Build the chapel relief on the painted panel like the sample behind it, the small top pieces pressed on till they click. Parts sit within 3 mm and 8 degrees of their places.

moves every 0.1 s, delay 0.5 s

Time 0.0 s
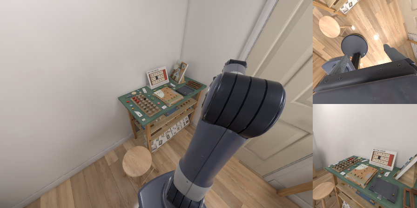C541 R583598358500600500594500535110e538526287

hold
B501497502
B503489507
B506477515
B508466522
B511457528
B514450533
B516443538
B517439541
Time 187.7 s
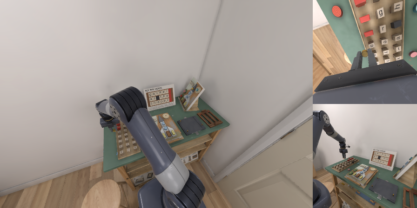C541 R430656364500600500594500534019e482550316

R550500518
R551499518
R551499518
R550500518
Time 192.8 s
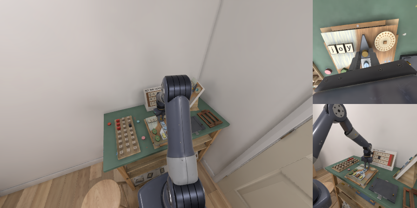C541 R512662395500600500586500552027e521547332

R491504493
R498508497
R500511499
R500512499
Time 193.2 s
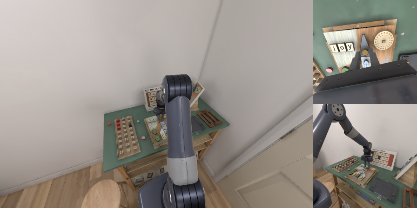C541 R512659395500600500586500552027e521546330

R500512499
R500511499
R500507499
R500502499
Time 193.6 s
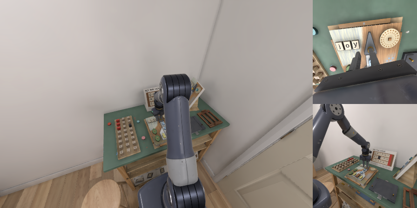C541 R508660392500600500586500552027e519545329

hold
R500502499
hold
hold
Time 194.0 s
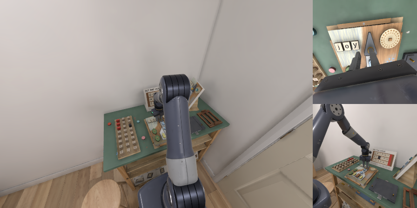C540 R508661393501600501586499551027e519545330

R500492499499500501508
R497484499
R481487501500502500500
R463495502500505500500
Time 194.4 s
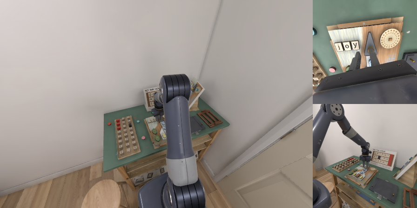C541 R508660392501600501586499551027e519545330

R453499504500506500500
R449499503500506500500
R448499503500507500500
R451501503500507501500
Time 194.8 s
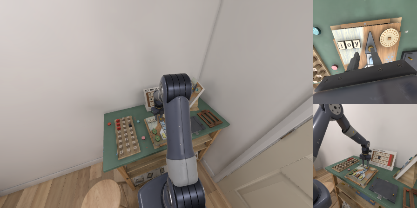C541 R506656392500600500586500551035e519544328

R455506503501506501500
R461513502501505500500
R473520501500503500500
R485524501
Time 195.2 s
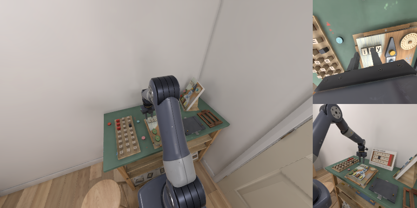C541 R485656394501600500590500543035e510547329

R495516500
hold
R501499499
hold
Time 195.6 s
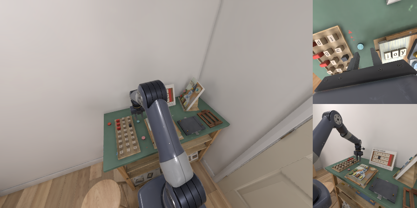C541 R467660395501600500594499535035e500553332

hold
hold
hold
R502499499
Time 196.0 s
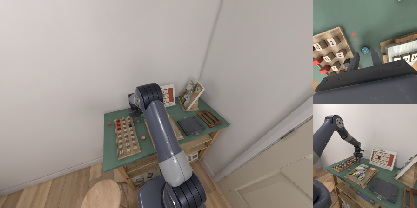C541 R464666395501600500594500534035e496557334

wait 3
R501505500
R501511500
R501512500
R501509499
R501505499
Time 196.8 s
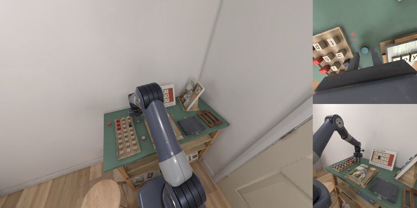C541 R464666395500600500594500535035e496557334

hold
hold
R500499499500500501465
hold
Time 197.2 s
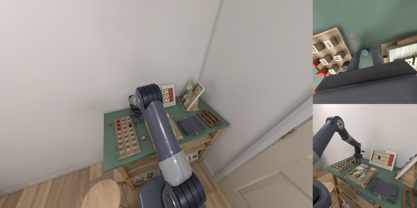C541 R464669396500600500594500535035e496559336

hold
hold
R501497499
R501490499
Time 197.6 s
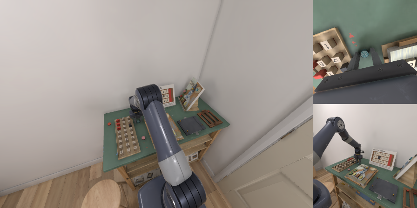C541 R464671396500600500594500535035e496560336

R503481500
R511471501
R522466503
R537473506
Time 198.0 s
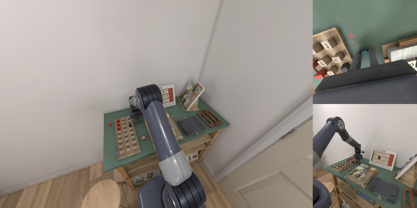C541 R464671395500600500594500535024e496560336

R548485508
R554494508500500499500
R555497508
R554499508
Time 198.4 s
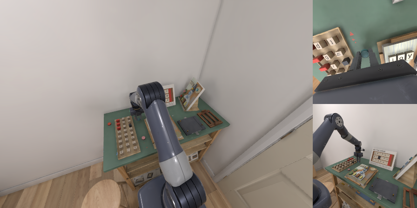C541 R467661396500600500594500535024e498556334

R554499509
R554500509
R552502508
R545506507
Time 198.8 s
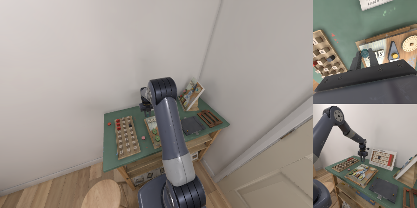C541 R488656400500600500594500535024e508550332

R534508505
R518505502
R506502500
hold
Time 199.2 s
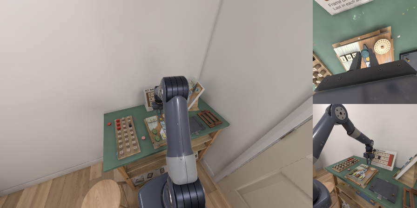C541 R511656404500600500594500535024e519549334

hold
hold
hold
hold
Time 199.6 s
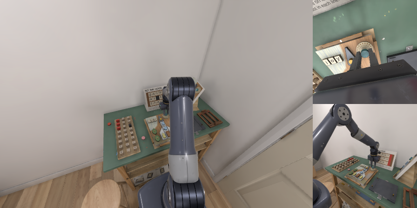C541 R523658406500600500594500535024e526551336

R499499499
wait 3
R500503500
R500507499
R501507499
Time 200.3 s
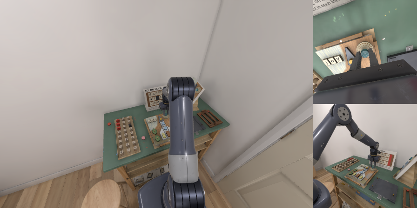C541 R523659406500600500594500535024e526551336

R501505499
hold
R500501499
hold
hold
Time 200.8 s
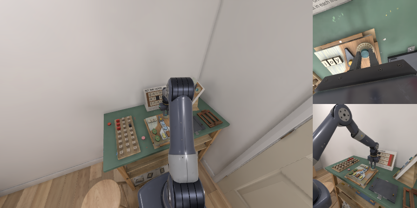C541 R523661406500600500594500535024e526552337

R500502499500495500500
R500503499500489500500
R500503499499487500500
R500502499499489500500
R500500499500493500500
hold
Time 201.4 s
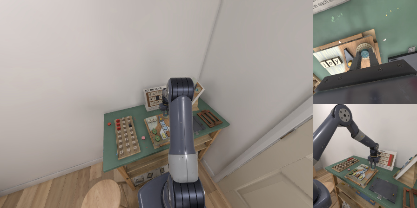C541 R523661406500600500593500535024e526552338

hold
R501500499500500500510
R501500499500500500508
R500500499
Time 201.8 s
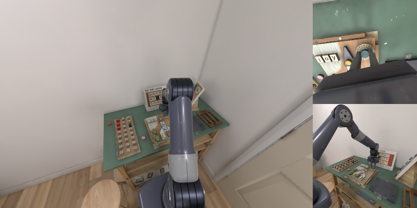C541 R523662406500600500586500551024e526553338

hold
R500498499
R501491499
R502485500
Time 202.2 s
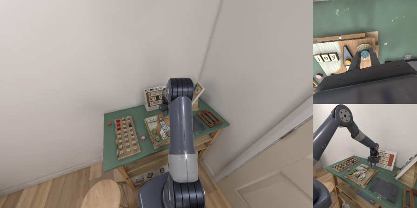C541 R523662406501600500586500552032e526553338

R509488504
R515496509
R512503507500500501500
R505508502
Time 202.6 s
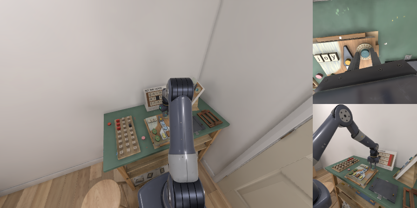C541 R523662406501600500586500552032e526553338

R501511499
R500512499
R500511499
hold
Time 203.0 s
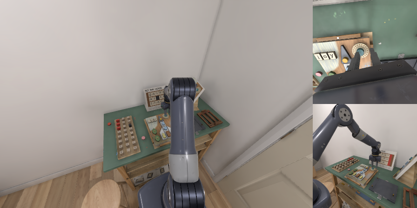C541 R527658408500600500586500552032e528552337

R500507499
R500502499
hold
hold
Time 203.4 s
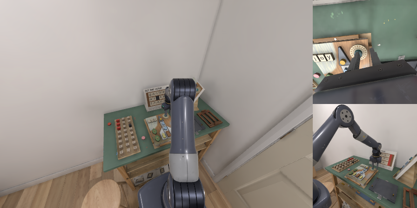C540 R528661409499600500585501552032e528554340

R500492499501500499506
R497484496
R486486484500502500500
R473495470500503500500
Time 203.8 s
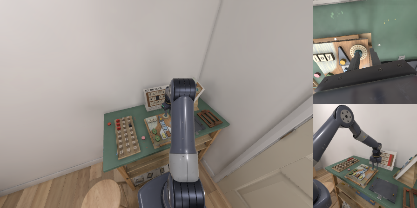C541 R528660409499600499586501552032e529554339

R465499462500504500500
R463499460500504500500
R463499460500504500500
R463499460500504500500
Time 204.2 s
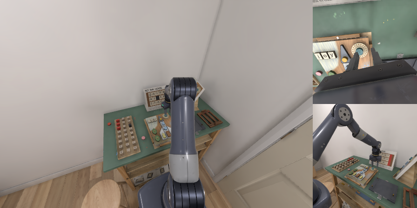C541 R526656407500600500586500551038e528552337

R463499460500505500500
R464499460500505500500
R464499460499504501500
R464500461499504501500
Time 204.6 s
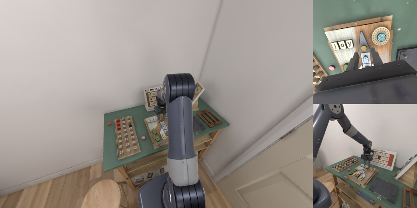C541 R511656391500600500589500546038e522544328

R466506463500504500500
R470512468500504500500
R480520478
R489525487
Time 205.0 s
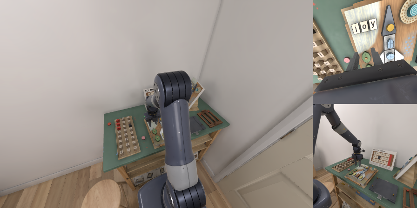C541 R495656374501600501592499540038e515538318

R496517495
R500505499500500501500
R501500500
hold
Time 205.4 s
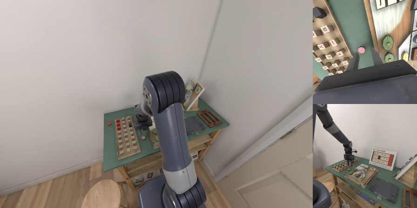C541 R481660359501600500594499534038e508535311

hold
hold
hold
R501500500
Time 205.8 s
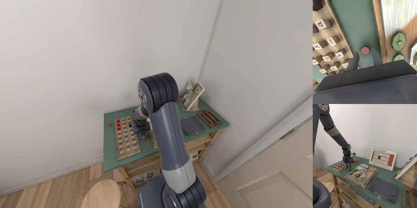C541 R479666357500600500594500534038e504538314

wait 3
R501505500
R501511500
R501512500
R501510500
hold
hold
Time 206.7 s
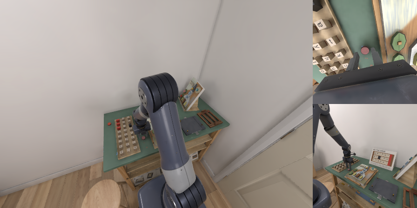C541 R479666357500600500594500534038e504538314

hold
R501500499500500500462
hold
hold
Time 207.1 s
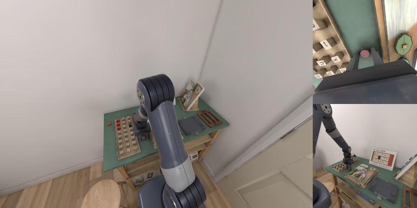C541 R479671357500600500594500534038e503541317

hold
hold
hold
R501494500
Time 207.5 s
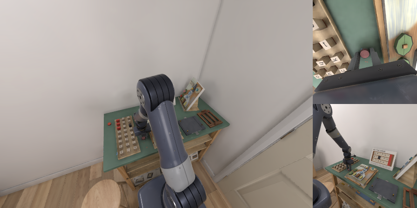C541 R479671357500600500594500534028e502541317

R501485500
R504475502
R512467505
R524469510
R537481517
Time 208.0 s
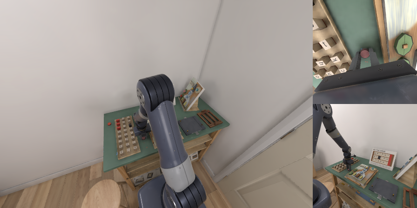C541 R479671357500600500594500534027e502541317

R540495519
R535505517
R524508511
R511504504
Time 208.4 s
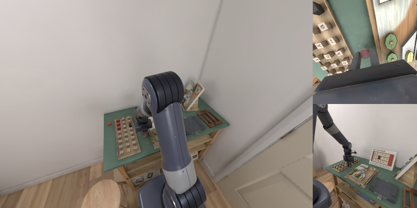C541 R483659359500600500594500534027e507536312

hold
hold
hold
hold
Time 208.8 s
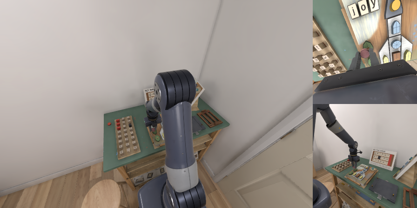C541 R498658366500600500594500534027e515535313

R501504500
R501507500
R500507499
R500505499
hold
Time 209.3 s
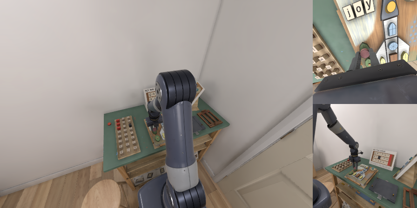C541 R500658367500600500594500534027e516535314

hold
R501503499500495500500
R501504499500489500500
R501504499500487500500
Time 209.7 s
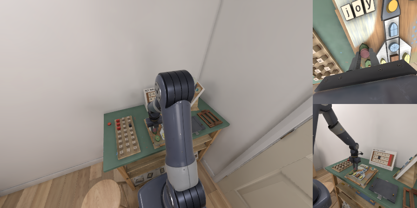C541 R500661367500600500594500534027e515536315

R501504499499488500500
R501504499499493500500
hold
hold
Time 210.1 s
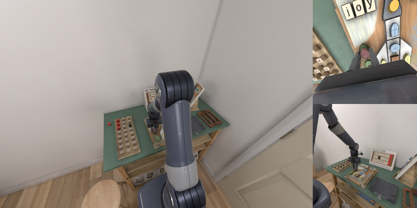C541 R499661367500600500593500537027e515536316

R501504499500507500500
R501504499500514500500
R501504499500517499500
R501504499500517499500
